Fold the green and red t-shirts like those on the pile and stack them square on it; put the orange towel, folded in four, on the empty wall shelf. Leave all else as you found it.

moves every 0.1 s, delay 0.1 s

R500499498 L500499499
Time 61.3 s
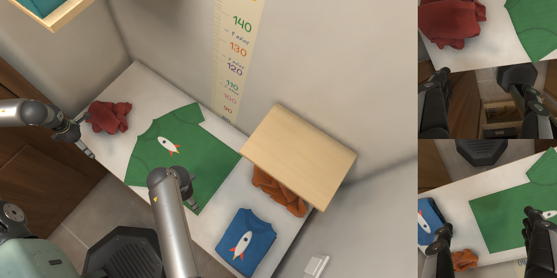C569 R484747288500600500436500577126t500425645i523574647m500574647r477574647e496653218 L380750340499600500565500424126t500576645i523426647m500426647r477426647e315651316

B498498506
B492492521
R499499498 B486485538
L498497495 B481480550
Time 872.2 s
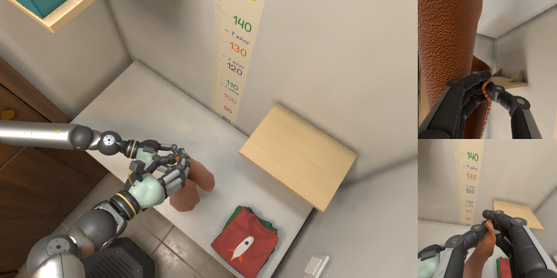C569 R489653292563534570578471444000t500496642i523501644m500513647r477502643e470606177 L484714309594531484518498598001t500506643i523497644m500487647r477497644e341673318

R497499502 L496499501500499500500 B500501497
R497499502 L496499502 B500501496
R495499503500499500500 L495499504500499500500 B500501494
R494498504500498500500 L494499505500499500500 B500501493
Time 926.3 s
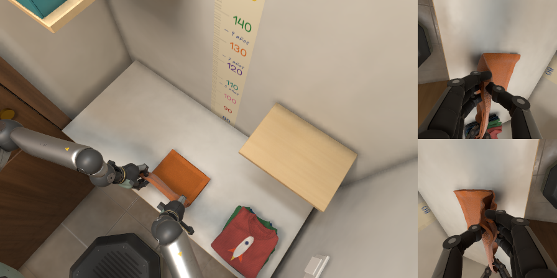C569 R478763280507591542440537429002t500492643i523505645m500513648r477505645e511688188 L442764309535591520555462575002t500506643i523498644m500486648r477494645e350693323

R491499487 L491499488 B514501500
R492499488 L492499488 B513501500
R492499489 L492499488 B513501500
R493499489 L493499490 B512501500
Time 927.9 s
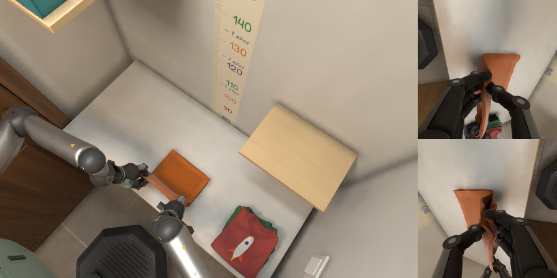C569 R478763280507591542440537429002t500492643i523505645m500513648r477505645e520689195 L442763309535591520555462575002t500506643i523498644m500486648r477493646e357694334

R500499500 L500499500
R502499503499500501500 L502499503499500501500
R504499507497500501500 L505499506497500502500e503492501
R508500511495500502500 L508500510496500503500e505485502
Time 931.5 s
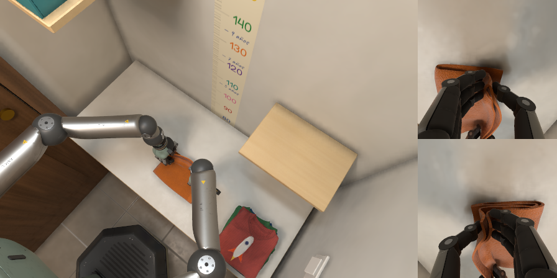C569 R499783308497599512438508422013t500483645i523514646m500514646r477514646e504687230 L464783337513599500561492579012t500517645i523487646m500487646r477486647e385688325

R500498501503500498500t500499500i500502500m500502500r500503500 L500499501502500498500t500501500i500497500r500498500
R501498501503501498500t500496500i500505500m500505500r500505500 L499499501503500498500t500504500i500494500m500495500r500495500
R501498501503501498500t500498500i500502500m500502500r500502500 L500498501503500498500t500501500i500498500m500498500r500498500
R500497500502500498500t500495500i500505500m500505500r500505500 L501497500502500498500t500503500i500496500m500496500r500496500
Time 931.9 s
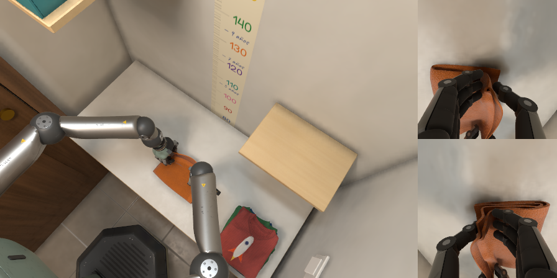C569 R500783309500599516438513423020t500480645i523518646m500518646r477518646e506687228 L464783338516599504561487579019t500519645i523483646m500483647r477483647e383688326

R500497501502500498500t500498500i500502500m500502500r500502500 L500497500502500498500t500501500i500499500m500498500r500498500
R501497501503500498500t500496500i500505500m500504500r500504500 L500497501503500498500t500504500i500496500m500495500r500495500
R501497500503500498500t500498500i500502500m500502500r500501500 L500497501503500498500t500501500i500499500m500499500r500499500
R501496500503500498500t500495500i500504500m500505500r500505500 L500496501502500498500t500504500i500496500m500496500r500496500
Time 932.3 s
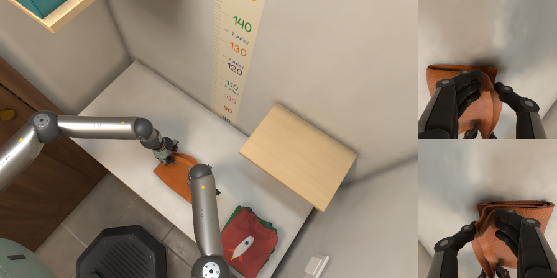C569 R500782310503598520439517423027t500477645i523522646m500522646r477522646e507687227 L465782338519598508560482578025t500522645i523480646m500479647r477480647e382688327

R500495501502500498500t500498500i500501500m500502500r500502500 L500495501502500498500t500501500i500499500m500499500r500499500
R498492500502500498500t500496500i500504500m500504500r500505500 L500492499503499498500t500504500i500496500m500496500r500496500
R497488499503500498500t500498500i500502500m500501500r500501500 L498488497503499498500t500501500i500499500m500499500r500499500
R496483496504500497500t500495500i500505500m500504500r500504500 L496483495503500497500t500504500i500496500m500496500r500496500
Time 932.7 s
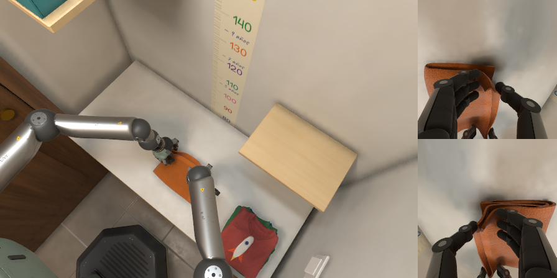C569 R501780310506597523439522424034t500473645i523525647m500526646r477526646e508686225 L465780339522597511559478578030t500524645i523477647m500477647r477477647e380687328

R494481494505501497500t500498500i500501500m500501500r500501500 L496481492504500496500t500501500i500499500m500499500r500499500
R492484493505501496500t500496500i500504500m500504500r500504500 L495484489505500496500t500504500i500496500m500496500r500496500
R491489492505500496500t500494500i500506500m500507500r500507500 L494489487505500496500t500507500i500494500m500494500r500494500
R489493490505500496500t500493500i500507500m500507500 L492493486505499495500t500510500i500490500m500491500r500491500
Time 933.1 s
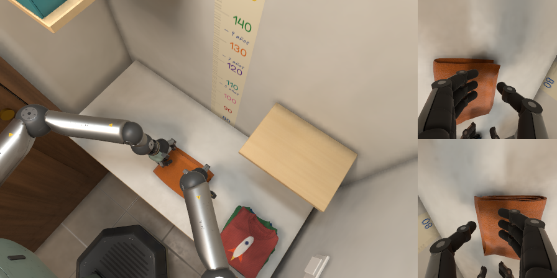C569 R498773308511595530440531426041t500470645i523529647m500529646r477529646e511683220 L464773335527595518558469576036t500527645i523474647m500474647r477474647e374685331

R486496488506501496500t500499500i500501500m500501500r500501500 L491496483505499495500t500500499i500501500m500501500r500501500
R484497485506501496500t500498500i500502500m500502500r500502500 L489497481506500496500t500501500i500499500m500499500r500499500
R483497483505500496500t500498500 L488497479506500496500t500501500i500499500m500499500r500499500
R482498483505500496500t500497500i500503500m500503500r500503500 L488498479505499496500t500506500i500494500m500494500r500494500
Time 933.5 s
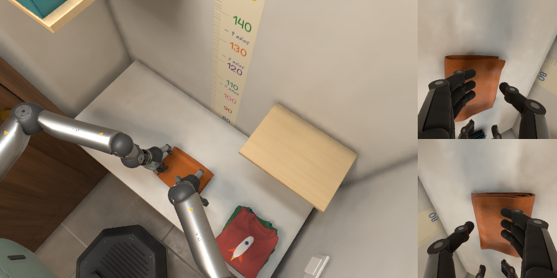C569 R492771303517591538442541430049t500466645i523533647m500533646r477533646e514684214 L460771328533591526555459573043t500531645i523470647m500470647r477470647e369685333

R483499483505500496500t500498500i500501500m500501500r500501500 L488499479505499496500t500501500i500499500m500499500r500499500
R485500485505500496500t500497500i500502500m500502500r500502500 L489500481505500496500t500503500i500497500m500497500r500497500
R486502486505501496500t500498500e501503497 L489502483505500496500i500499500m500499500r500499500e499503500
R487505486505501496500i500502500m500502500r500502500 L490505485505499496500t500504500i500496500m500496500r500496500e500506500
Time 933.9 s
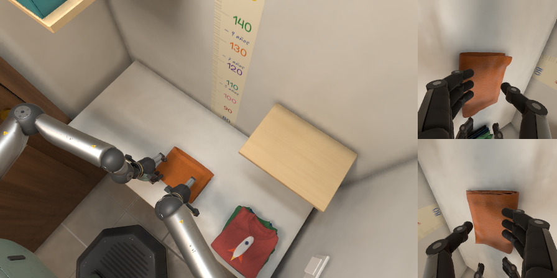C569 R486771296523586545444550433053t500463645i523535647m500535646r477535646e516686210 L455771320539586533551450570050t500534645i523467647m500467647r477467647e367687333

R488509488505500496500 L491509486505499496500t500501500i500499500m500499500r500499500e501510499
R489514488505500496500t500499500 L490514486505500496500t500503500i500497500m500497500r500497500e500512498
R489516489505500496500i500501500 L491516487504500496500
R491514491504500497500 L493513489503500497500
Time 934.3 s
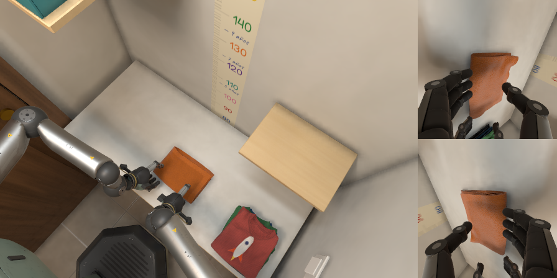C569 R481776291528581552447558438056t500462645i523536647m500536646r477536646e516689209 L452776314544581540548442566055t500537645i523464647m500464647r477464647e367690333

R494510493503500498500 L494510492503500498500
R497505496 L497505496
hold
hold
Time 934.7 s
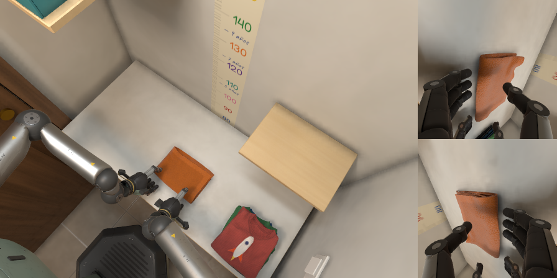C569 R479780289530578554449561440056t500462645i523536647m500536646r477536646e515694207 L450780311546578542546438564057t500538645i523463647m500463647r477463647e367694332

hold
R500501500501501499500i500499500 L499502501501499500500t500499500i500501500m500501500r500501500
R501504500501501498500t500501500m500499500r500499500 L499505503502499500500i500502500m500502500r500502500
R502506500501501497500t500504499i500498500m500498500r500498500 L500506503503500500500t500496500
R501505500501500497500t500501500i500499500m500499500r500499500 L500505504503500499500t500498500
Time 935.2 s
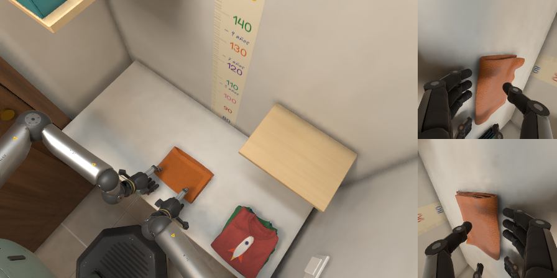C569 R479781289532577555450563441056t500462645i523536647m500536646r477536646e515694207 L450781313545577544546437563056t500538645i523464647m500464647r477464647e367695331

R501505500501500497500t500503500i500498500m500499500r500499500 L499505504503499499500t500497500i500501500m500501500r500502500
R501505500t500507499i500496500m500496500r500496500 L499505504t500494499i500504500m500504500r500504500
R501504500500501499500t500502500i500497500m500497500r500497500 L500504502501500500500t500498500i500503500m500503500r500503500
R501502501t500504500 L500502502501500500500t500496499
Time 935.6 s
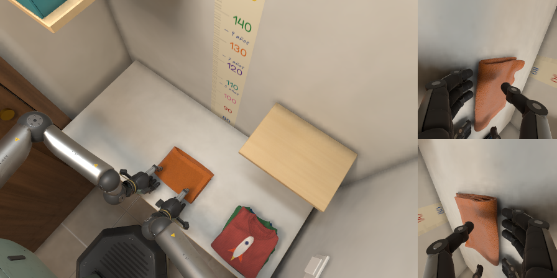C569 R480784289535576555451565442049t500467644i523533647m500534646r477533646e514696208 L450784314545576547545435561049t500533645i523466647m500466647r477467647e368696331

R500501501t500500501i500499500 L500500501t500499500i500501500m500501500r500502500
R500501501t500503500i500496500m500496500r500496500 L500500501t500497500i500504500m500504500r500504500
R500501501i500498500m500498500r500498500 L501501501t500497500i500502500m500502500r500502500
R500501501t500507499i500496500m500496500r500496500 L501501501t500493499i500504499m500504499r500504499
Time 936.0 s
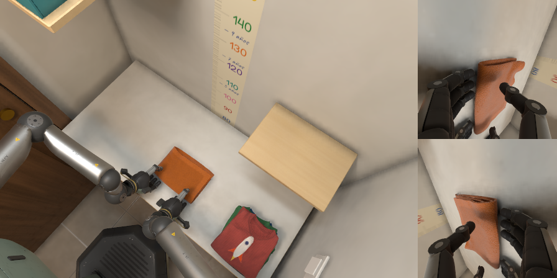C569 R481785290535576555451565442044t500469645i523531647m500531647r477531646e514696209 L451785315545575548545434561044t500531645i523469647m500469647r477470647e368696331

R500501501t500502500m500498500r500498500 L501501500t500498500i500502500m500503500r500503500
R500500501t500504500i500495500m500495500r500495500 L500501500t500497500i500505500m500505500r500505500
R500500500i500495500m500495500r500495500 Lt500498500m500504500r500504500
R499501500t500502500i500499500m500499500r500499500 L499501499t500496500i500505500m500505500r500505500
